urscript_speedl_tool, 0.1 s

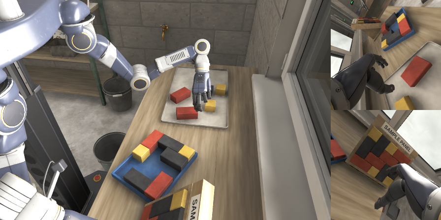R -191 599 211, 0 100 0, 98 0 -21, 96, tips 15 -12 123, 21 106 124, 4 106 125, -13 107 122, -28 104 102. L 127 667 800, 19 98 -7, 28 1 96, 63, tips 15 -8 125, 24 -85 125, 6 -86 125, -10 -41 66, -22 -39 60. Base. Camera 775, -3 66 75, 100 4 0

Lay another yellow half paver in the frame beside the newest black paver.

speedl(in_tool([0.004, 0.000, -0.002, 0.00, 0.00, 0.00]), a=5) # right
rq_move(0) # right
set_thumb([0.000, 0.000, 0.000]) # right
set_index([0.000, 0.000, 0.000]) # right
set_middle([0.000, 0.000, 0.000]) # right
set_ring([0.000, 0.000, 0.000]) # right
set_little([0.000, 0.000, 0.000]) # right
speedl(in_tool([-0.084, 0.215, 0.025, -0.09, 0.12, -0.17]), a=5) # left
rq_move(87) # left
set_thumb([0.000, 0.000, 0.000]) # left
set_index([0.000, 0.000, 0.000]) # left
set_middle([0.000, 0.000, 0.000]) # left
set_ring([0.000, 0.000, 0.000]) # left
set_little([0.000, 0.000, 0.000]) # left
set_base([0.000, 0.000, 0.00])
